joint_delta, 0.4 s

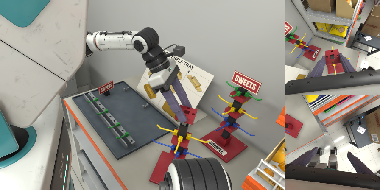R joints 102 40 -78 123 -71 101 -84, 334 -133 276, 0 0 -100, -17 -98 0, 128. L joints 105 72 -82 120 95 -73 18, 481 240 321, 48 -31 -82, -55 -84 0, 57. Torso joints 387. Base. Camera 239 -263 763, 16 80 -58, 99 -17 4

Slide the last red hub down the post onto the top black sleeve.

L474511490516475527503490 B500500500
